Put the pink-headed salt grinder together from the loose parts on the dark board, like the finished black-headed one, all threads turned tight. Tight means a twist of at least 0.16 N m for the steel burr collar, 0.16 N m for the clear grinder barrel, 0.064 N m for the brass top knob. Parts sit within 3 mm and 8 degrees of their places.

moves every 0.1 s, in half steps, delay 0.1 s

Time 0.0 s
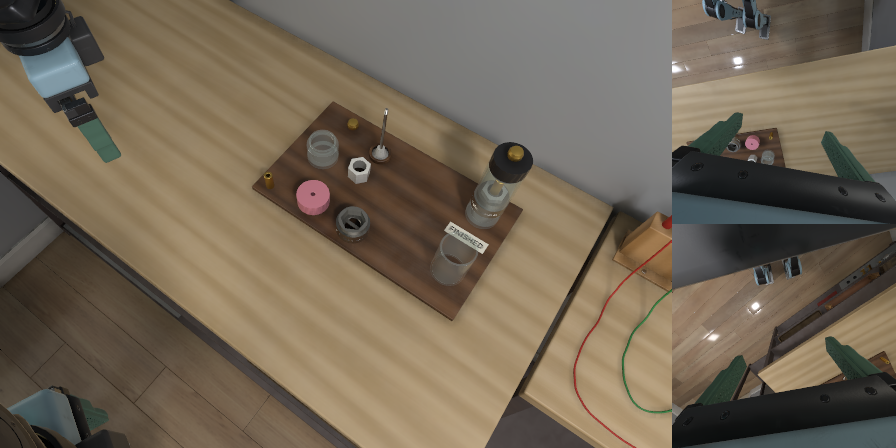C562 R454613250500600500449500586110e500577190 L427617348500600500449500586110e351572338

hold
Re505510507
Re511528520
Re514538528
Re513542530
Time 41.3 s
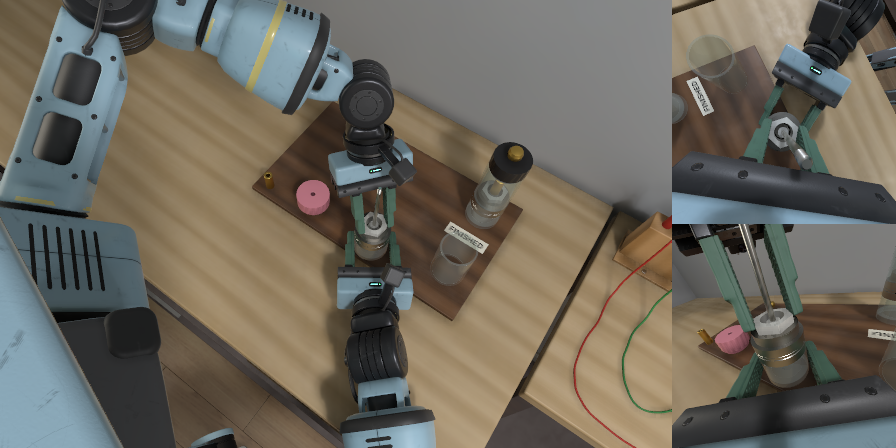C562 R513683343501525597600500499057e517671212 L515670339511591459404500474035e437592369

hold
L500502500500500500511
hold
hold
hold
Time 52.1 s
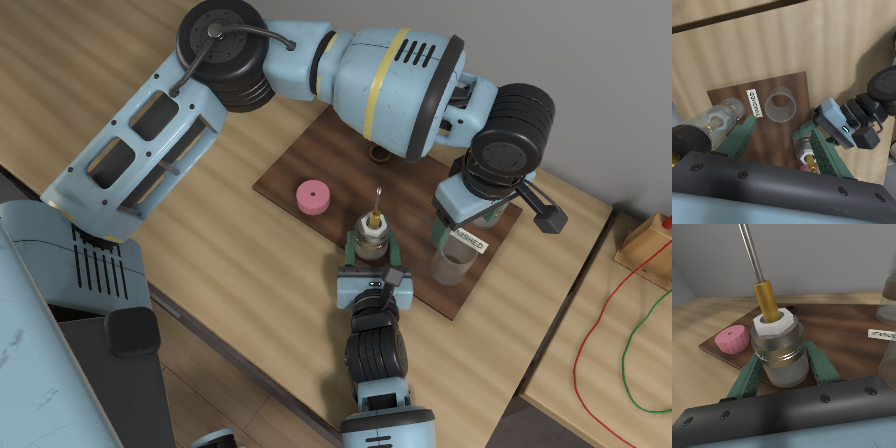C562 R513683343501525597600500499057e517671212 L544656330500600500414500450074e471598354

L508546499
L500524498500500500500
hold
hold
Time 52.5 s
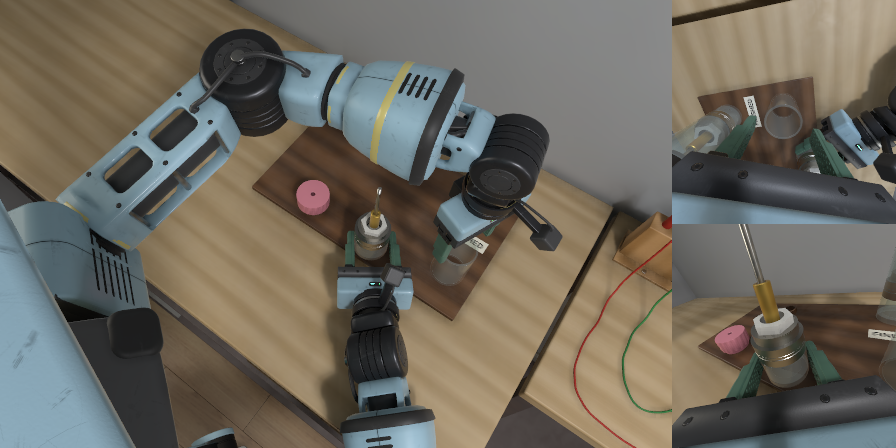C562 R513683343501525597600500499057e517672212 L546664329500600500414500448074e474610355

hold
hold
L500508500
L500520500
L500534500
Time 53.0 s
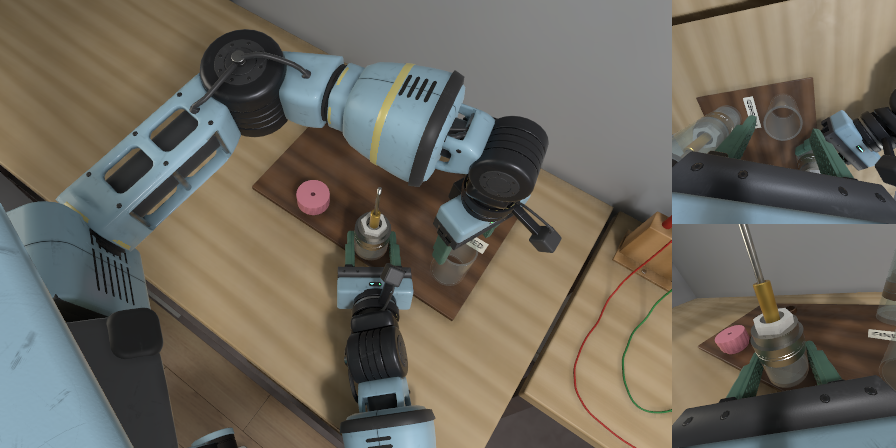C562 R513683343501525597600500499057e517672212 L546666329500600500414500448074e474610355

L500540500
L500536500
L500526500
L500512500
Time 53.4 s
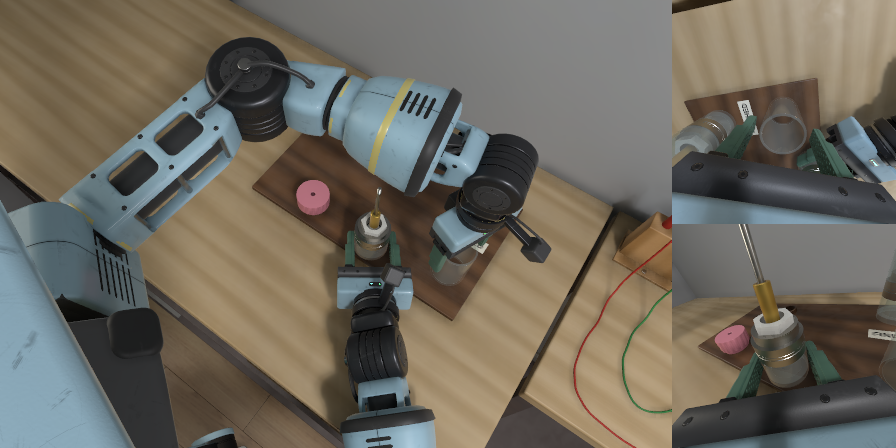C562 R513683343501525597600500499057e517672212 L546674329500600500414500448074e474613356

hold
hold
L500500500500500500471
hold
hold
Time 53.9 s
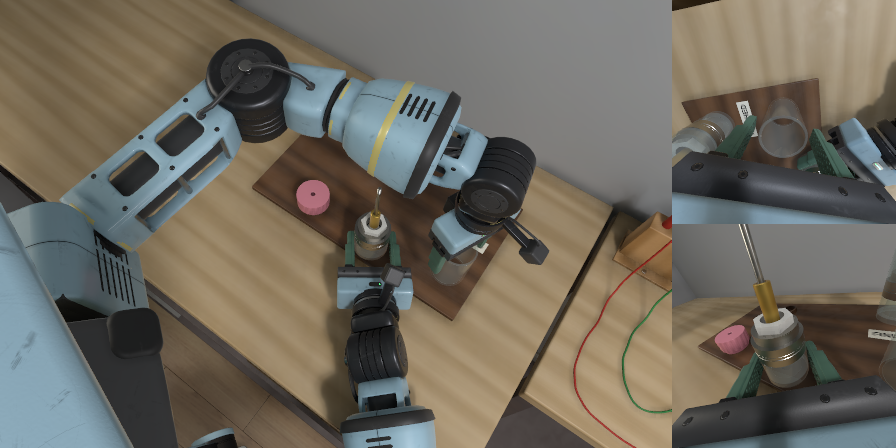C562 R513683343501525597600500499057e517672212 L546674329500600500414500448065e474614356

hold
hold
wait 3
L498482500
L496460499500498500500
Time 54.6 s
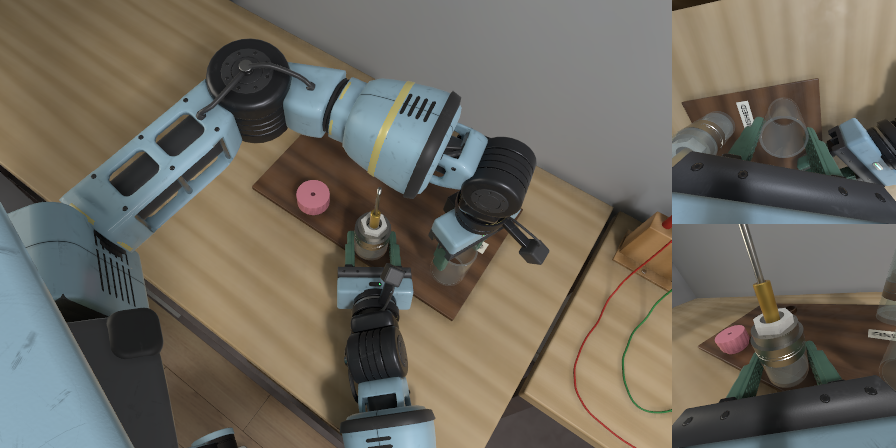C562 R513683343501525597600500499057e517672212 L546674329499600500414500448056e474613356

L491426503500494498500e487470504
L485400506500490500500e483462505
L478384509500488500500
L472380510500486500500
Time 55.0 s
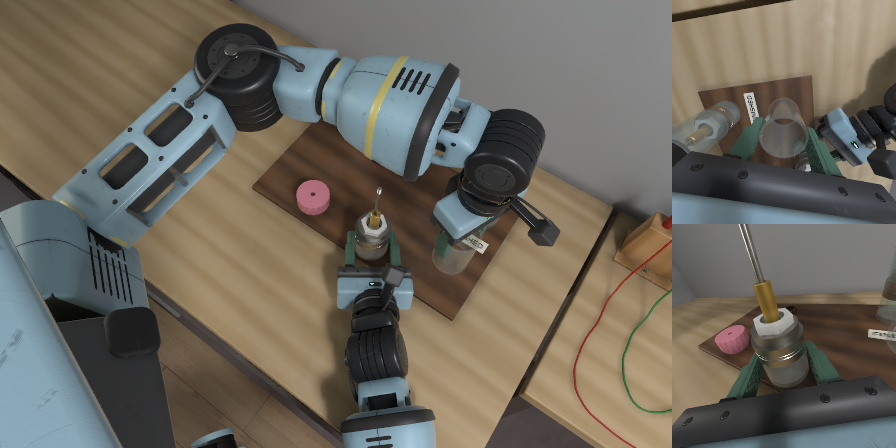C562 R513683343501526597600500499057e517671212 L544659330500600500417500445056e472607356

L466378511500486500500
L461382514500486502500
L453406517500486502500
L442432519500486500500e448454512
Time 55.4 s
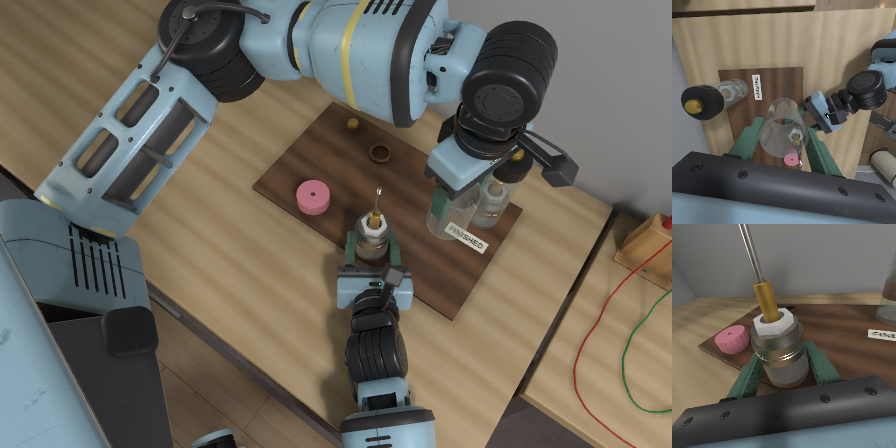C562 R513683343501525597600500499057e517671212 L537634332500600500423500436056e466595357

L427466525500488500500e427464525
L414490529500488500500e414476533
L425514527500492502500e422490530
L444534520500494502500e440496521
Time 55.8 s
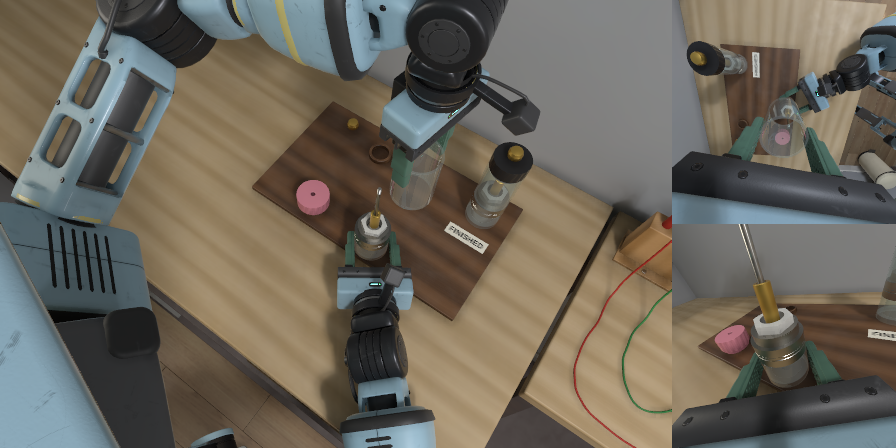C562 R513683343501525597600500499057e517671212 L522624338501600500429501429056e451587362

L470558509
L491576503
L500588500
L500586500
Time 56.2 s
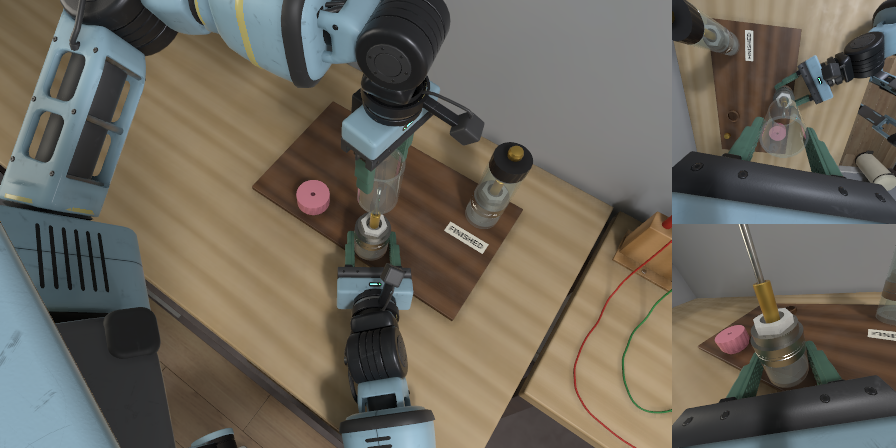C562 R513683343501525597600500499057e517671212 L514639341500600500431500427056e442591367

L500570500
L500546500e501520508
L500524500e501516506
L500508500
